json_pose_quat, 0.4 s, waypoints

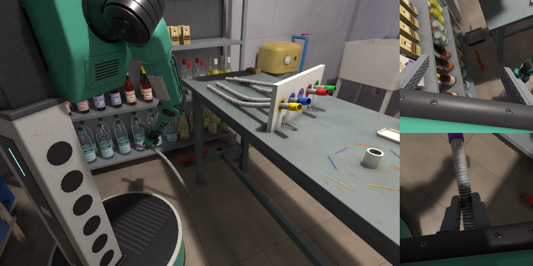R 483 186 423, 15 52 -84, 98 4 20, 18. L 560 346 1220, 58 -45 -68, -81 -43 -40, 110. Camera -357 -623 1148, 77 40 -50, 44 -90 -3
{"right": {"position": [0.483, 0.186, 0.423], "rotation": [0.125, -0.645, -0.711, -0.251], "gripper": 0.018}, "left": {"position": [0.560, 0.346, 1.220], "rotation": [0.017, 0.745, -0.532, 0.402], "gripper": 0.110}}

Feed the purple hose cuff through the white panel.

{"right": {"position": [0.458, 0.181, 0.498], "rotation": [0.155, -0.560, -0.780, -0.230], "gripper": 0.000}, "left": {"position": [0.560, 0.346, 1.221], "rotation": [0.016, 0.745, -0.532, 0.402]}}
